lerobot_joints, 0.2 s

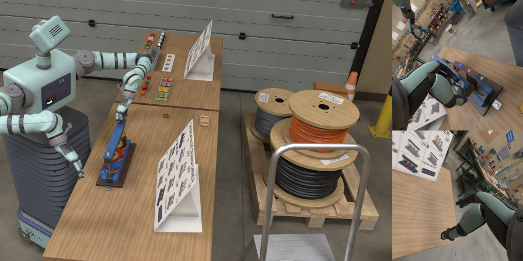R joints 90 90 -69 106 -128 82 -149, 554 -360 1059, 1 0 -100, 98 -22 1, 72, tips 12 -2 104, 20 82 106, 5 84 106. L joints 74 66 -54 121 116 -71 9, 421 95 979, 0 0 -100, -18 98 0, 9, tips 14 -23 91, 15 -53 92, 6 -37 57. Torso joints 215. Base. Camera 1468 -1171 2085, -37 73 -58, 87 49 6
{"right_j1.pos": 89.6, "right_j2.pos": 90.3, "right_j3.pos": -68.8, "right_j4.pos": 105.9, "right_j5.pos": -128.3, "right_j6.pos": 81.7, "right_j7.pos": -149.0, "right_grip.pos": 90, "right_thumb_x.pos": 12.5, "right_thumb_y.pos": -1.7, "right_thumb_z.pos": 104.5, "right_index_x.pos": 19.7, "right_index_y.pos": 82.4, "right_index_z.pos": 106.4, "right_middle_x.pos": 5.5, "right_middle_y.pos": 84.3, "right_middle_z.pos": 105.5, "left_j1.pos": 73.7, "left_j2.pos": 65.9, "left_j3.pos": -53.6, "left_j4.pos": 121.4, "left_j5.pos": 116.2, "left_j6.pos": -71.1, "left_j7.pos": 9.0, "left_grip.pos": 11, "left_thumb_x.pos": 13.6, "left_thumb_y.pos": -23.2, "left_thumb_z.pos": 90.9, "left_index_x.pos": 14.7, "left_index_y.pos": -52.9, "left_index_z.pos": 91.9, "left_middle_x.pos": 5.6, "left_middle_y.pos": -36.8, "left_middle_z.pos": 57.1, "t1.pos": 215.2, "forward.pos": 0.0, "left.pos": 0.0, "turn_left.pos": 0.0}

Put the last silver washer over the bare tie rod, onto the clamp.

{"right_j1.pos": 90.0, "right_j2.pos": 89.4, "right_j3.pos": -67.9, "right_j4.pos": 112.0, "right_j5.pos": -128.6, "right_j6.pos": 82.1, "right_j7.pos": -147.3, "right_grip.pos": 66, "right_thumb_x.pos": 12.5, "right_thumb_y.pos": 10.3, "right_thumb_z.pos": 104.5, "right_index_x.pos": 19.7, "right_index_y.pos": 75.6, "right_index_z.pos": 105.2, "right_middle_x.pos": 5.5, "right_middle_y.pos": 73.3, "right_middle_z.pos": 105.5, "left_j1.pos": 74.0, "left_j2.pos": 66.0, "left_j3.pos": -53.5, "left_j4.pos": 121.4, "left_j5.pos": 116.6, "left_j6.pos": -71.2, "left_j7.pos": 9.1, "left_grip.pos": 14, "left_thumb_x.pos": 13.6, "left_thumb_y.pos": -21.2, "left_thumb_z.pos": 90.9, "left_index_x.pos": 14.7, "left_index_y.pos": -54.9, "left_index_z.pos": 91.9, "left_middle_x.pos": 5.6, "left_middle_y.pos": -36.8, "left_middle_z.pos": 57.2, "t1.pos": 215.2, "forward.pos": 0.2, "left.pos": 0.0, "turn_left.pos": 0.0}
